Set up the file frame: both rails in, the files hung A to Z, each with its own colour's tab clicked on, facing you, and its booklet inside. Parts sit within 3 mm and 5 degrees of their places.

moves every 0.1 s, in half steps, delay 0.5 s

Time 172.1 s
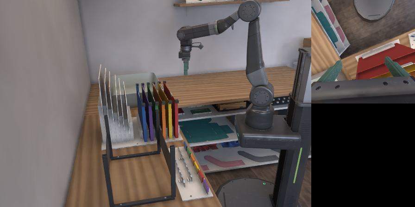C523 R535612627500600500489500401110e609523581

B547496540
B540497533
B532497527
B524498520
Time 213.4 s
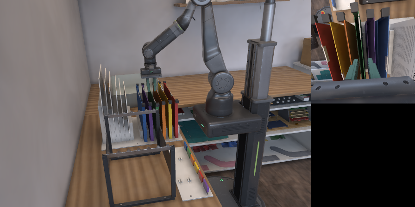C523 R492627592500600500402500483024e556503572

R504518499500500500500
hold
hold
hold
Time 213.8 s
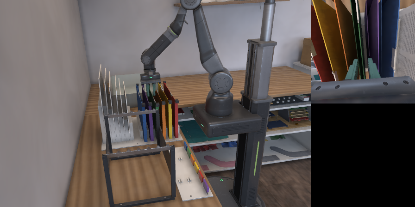C523 R491639599500600500402500482024e543507576

hold
R500500500500500500476
hold
hold
hold
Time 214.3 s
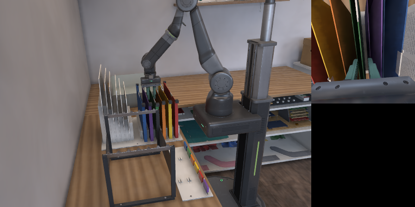C523 R491642599500600500402500482024e541508577

R502494500
R502478500
R502454500
R502426500
R502404500
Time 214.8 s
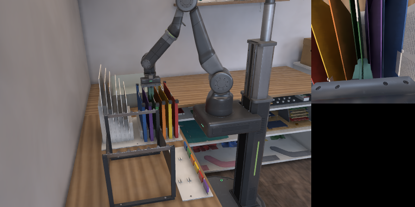C523 R491642599500600500402500482001e541508577

R502392500
R502392500
R500392498
R500392498
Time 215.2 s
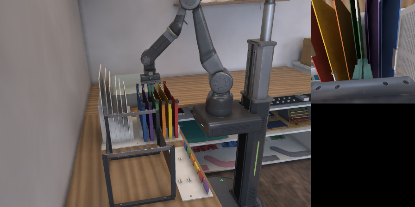C523 R491633599500600500402500482001e548505576

R500392500
R502392500
R501392496
R501396485
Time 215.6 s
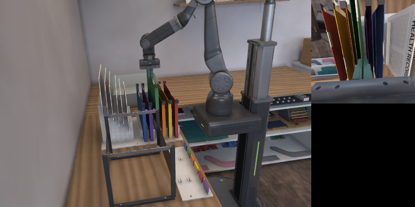C523 R491613599500600500402500482001e561502574

R502410461
R503428432
R504458409
R504482397
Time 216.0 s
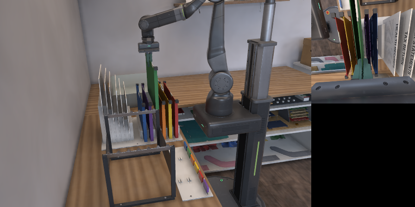C523 R491590599500600500402500482001e573500573

R505498391
R505504391
R507506391
R505504391
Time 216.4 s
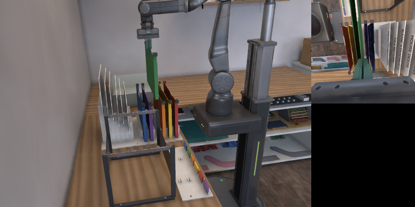C523 R491572589500600500402500483001e580499571

R505504391
R505504391
R505504391
R505506391
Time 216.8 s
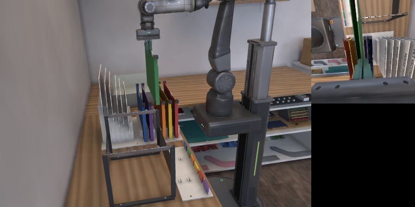C523 R493572566500600501402500482001e584499571

R505506391
R505504391
R505504391
R503506391
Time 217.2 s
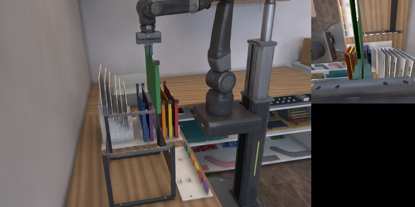C523 R494572543500600501402500482001e582499570

R503506393
R504504399
R504504418
R502502440
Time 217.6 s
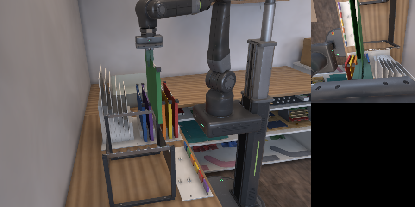C523 R495573520500600501402500482001e576500565

R502500471
R503500493
hold
hold
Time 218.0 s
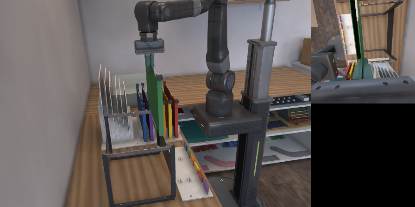C523 R496574498500600500402500482001e569501555

R500498502
hold
hold
R501498504
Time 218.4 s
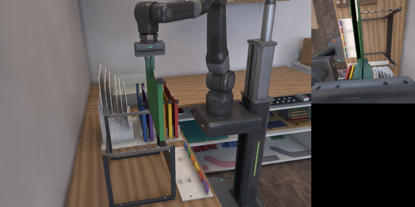C523 R497574492500600500402500482001e567502551

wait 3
R500520502
R500546502
R500574502
R500594502
R502604502
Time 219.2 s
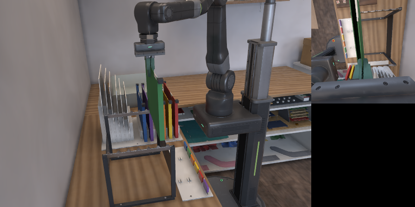C523 R496574493500600500402500482001e567502551

R503608504
R503606504
R500608502
R500606502
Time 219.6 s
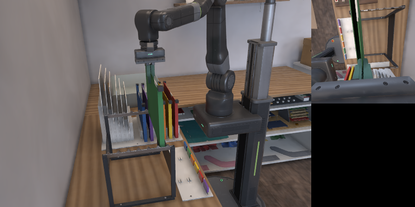C523 R496586493500600500402500482001e565503549

R502604502
R502590502
R502576502
R503554504
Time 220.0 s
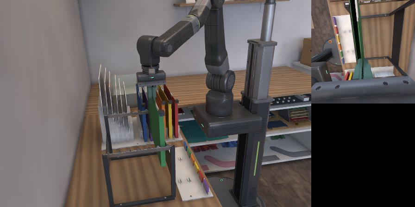C523 R497609493500600500402500482001e559506542

R503536504
R501518504
R500506502500500500518
hold
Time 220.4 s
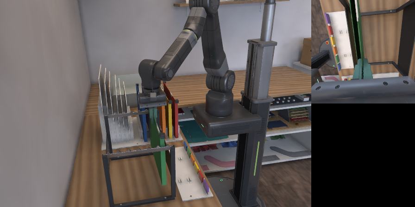C523 R497628493500600500402500482001e553510535

R502498502
hold
hold
hold
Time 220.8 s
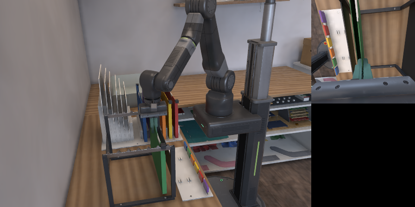C523 R497638493500600500402500482001e550513531

hold
hold
R501478504
R501454504
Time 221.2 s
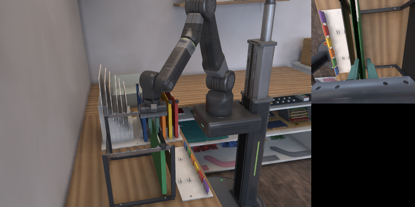C523 R497638493500600500402500482019e550513530

R501424506
R505412515500500500504
R514432548
R523468583
R527492603
R527500605
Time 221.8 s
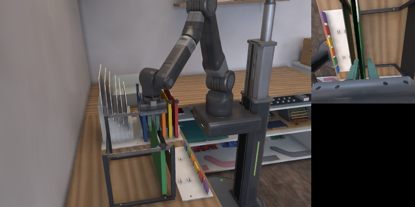C523 R497633493500600500402500482019e552512533

R529502606
R529504604
R529504606
R527504605
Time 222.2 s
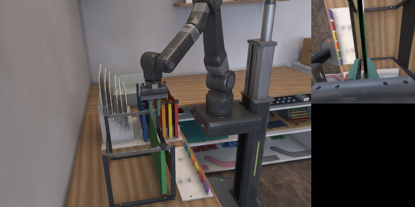C523 R500620505500600500402500482023e561504548

R529504604
R529504604
R527504605
R527504605
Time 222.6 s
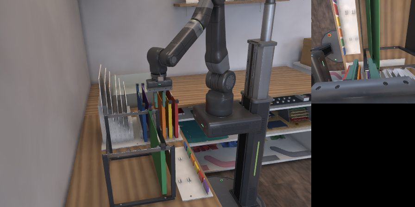C523 R505621527500600500402500482023e569501559

R527504605
R527504605
R525504603
R524504599
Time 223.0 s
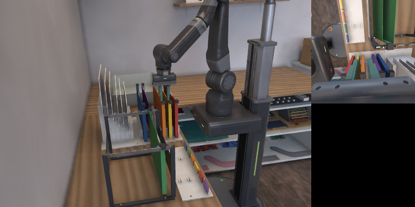C523 R511622546500600499402500482023e575500566

R520502580
R516502558
R506500531
hold
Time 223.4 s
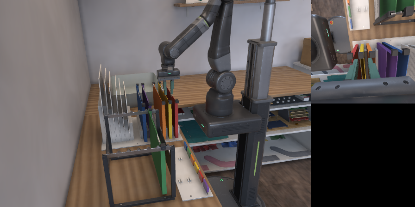C523 R517623571500600499402500482023e583499571

hold
R500500500
R500500502
R497504517
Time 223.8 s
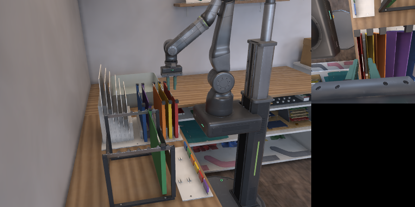C523 R521623586500600499402500482023e584499571

R493508536
R488514562
R485520578
R485530578
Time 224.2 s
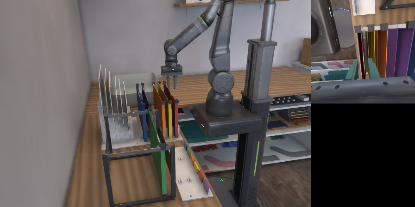C523 R521623587500600500402500482023e584499571

R489540565
R494552540
R499560515
R502552502
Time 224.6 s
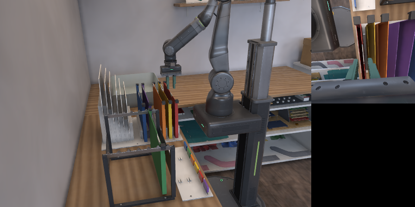C523 R520625594500600500402500482023e579499572

R500538498
R502520498
hold
hold
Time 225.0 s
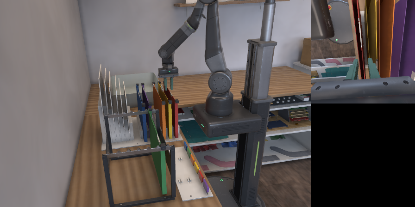C523 R517635608500600499402500483023e560502578

R500498500
hold
hold
R502500498
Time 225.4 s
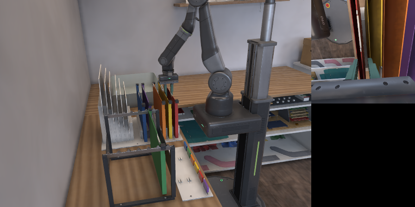C523 R517642608500600500402500482023e555504580

hold
hold
R500500498
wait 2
R500498500500500500476
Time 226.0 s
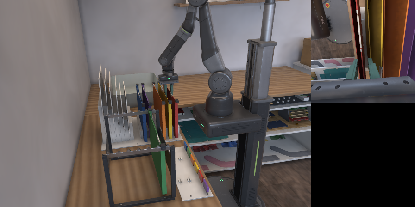C523 R517642608500600500402500482023e555504580

hold
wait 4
R502488498
R502468498
R502440500
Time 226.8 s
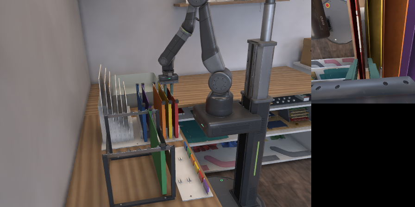C523 R517642608500600500402500482016e555504580

R502412500
R502396500
R500390500
R500392500
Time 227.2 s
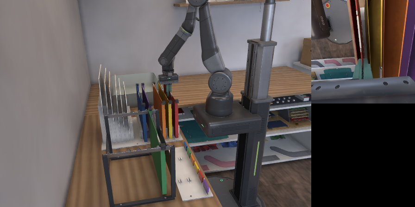C523 R517641608500600500402500482001e556503580

R500392498
R500392498
R500390500
R497392496
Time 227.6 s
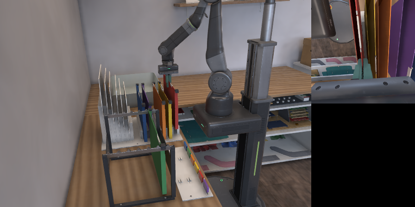C523 R517624608500600500402500482001e573500575

R496394491
R492404471
R485420444
R478446419
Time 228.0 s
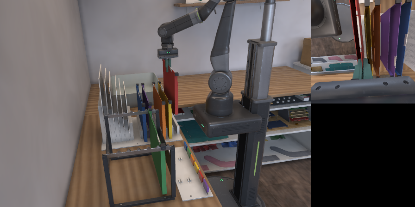C523 R517598608500600500402500482001e592499569

R475474403
R473494395
R471502394
R470506392
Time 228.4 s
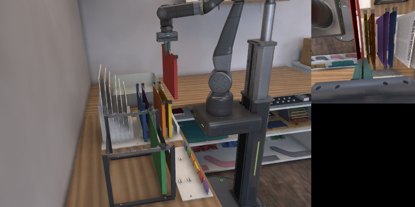C523 R516579605500600500402500483001e598500568

R470508392
R470506392
R472506391
R472506391
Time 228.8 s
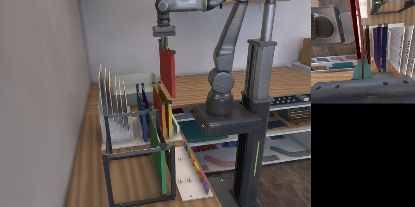C523 R511571583500600501402500482001e601501573

R473506393
R471506394
R470506392
R470506392
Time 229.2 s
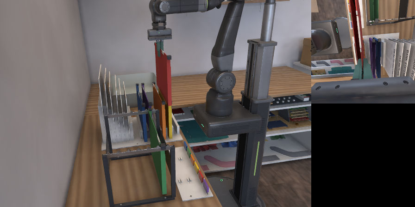C523 R505572561500600501402500482001e594500575

R472506391
R472506391
R473506393
R471506396
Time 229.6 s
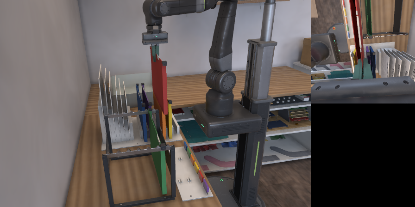C523 R500573541500600501402500482001e586499572

R473504397
R478504409
R482504430
R489502457
